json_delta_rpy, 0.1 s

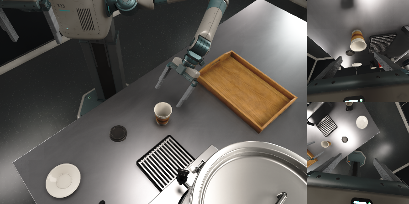R 523 26 1475, 0 0 -100, 0 -100 0, 128. L 443 457 1091, 46 -46 -76, 70 72 -1, 128. Camera 1077 420 1976, -56 -3 -83, -6 100 1

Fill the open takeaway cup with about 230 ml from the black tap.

{"right": {"position": {"x": -0.3, "y": -0.2, "z": 0.1}}, "left": {"position": {"x": -4.0, "y": 6.1, "z": -2.9}}}
